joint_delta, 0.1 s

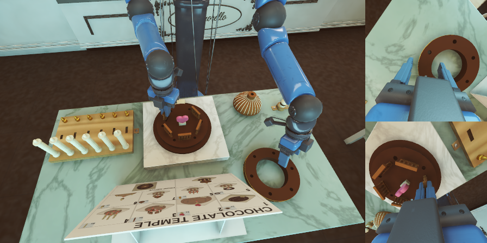R joints -19 8 91 0 -99 39, 462 -82 91, 0 0 -100, -34 -94 0, 7. L joints 13 22 59 -10 -64 30, 604 371 39, 26 22 -94, 64 -77 0, 66. Torso joints 832. Base. Camera 846 -6 635, -53 -2 -85, -4 100 1

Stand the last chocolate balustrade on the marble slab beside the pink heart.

R499499488500513501499 B500500500
